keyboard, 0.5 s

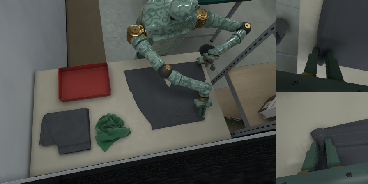R 512 1118 293, 12 77 -63, -98 -1 -19, 16. L 557 1120 709, -5 97 25, -98 0 -18, 16. Base. Camera 1136, 5 93 37, 100 -6 0

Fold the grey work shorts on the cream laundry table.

R> a5 x11 L> a6 s1 x11
